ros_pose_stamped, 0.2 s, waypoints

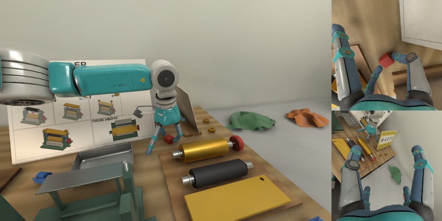R 418 -255 310, 48 74 -47, 83 -56 -5, 126, tips 0 -73 123, 72 0 123, 0 72 123, -72 0 123. L 491 143 26, 12 -4 -99, 33 94 1, 34, tips 0 23 123, 96 0 109, 0 -24 123, -96 0 109. Camera 162 32 294, 84 31 -44, 35 -94 0
right_pose: {position: {x: 0.4182, y: -0.2549, z: 0.3098}, orientation: {x: -0.764, y: -0.391, z: -0.444, w: 0.259}}
right_gripper: {position: 0.1261}
right_thumb: {thumb_x: 0.0000, thumb_y: -0.0726, thumb_z: 0.1232}
right_index: {index_x: 0.0724, index_y: 0.0000, index_z: 0.1233}
right_middle: {middle_x: 0.0000, middle_y: 0.0724, middle_z: 0.1233}
right_ring: {ring_x: -0.0724, ring_y: 0.0000, ring_z: 0.1233}
left_pose: {position: {x: 0.4914, y: 0.1427, z: 0.0264}, orientation: {x: 0.168, y: 0.984, z: -0.008, w: 0.065}}
left_gripper: {position: 0.0335}
left_thumb: {thumb_x: 0.0000, thumb_y: 0.0234, thumb_z: 0.1229}
left_index: {index_x: 0.0955, index_y: 0.0000, index_z: 0.1093}
left_middle: {middle_x: 0.0000, middle_y: -0.0236, middle_z: 0.1231}
left_ring: {ring_x: -0.0957, ring_y: 0.0000, ring_z: 0.1091}

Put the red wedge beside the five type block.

right_pose: {position: {x: 0.4182, y: -0.2549, z: 0.3098}, orientation: {x: -0.763, y: -0.391, z: -0.444, w: 0.259}}
left_pose: {position: {x: 0.4918, y: 0.1436, z: 0.0240}, orientation: {x: 0.168, y: 0.984, z: -0.008, w: 0.065}}
left_gripper: {position: 0.0254}
left_thumb: {thumb_x: 0.0000, thumb_y: 0.0193, thumb_z: 0.1229}
left_index: {index_x: 0.0960, index_y: 0.0000, index_z: 0.1089}
left_middle: {middle_x: 0.0000, middle_y: -0.0186, middle_z: 0.1231}
left_ring: {ring_x: -0.0964, ring_y: 0.0000, ring_z: 0.1087}
